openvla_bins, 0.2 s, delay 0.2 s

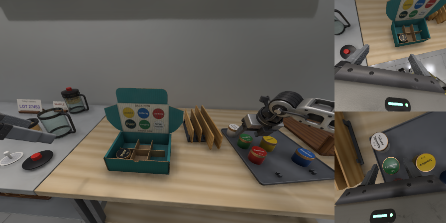R 345 94 535, 2 55 83, 100 2 -3, 70. L -312 44 292, 29 39 87, 89 22 -40, 110. Base. Camera 418, 0 -87 -49

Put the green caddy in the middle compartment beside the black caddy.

128 128 128 128 128 128 162 128 128 128 128 128 128 255 128 128 128
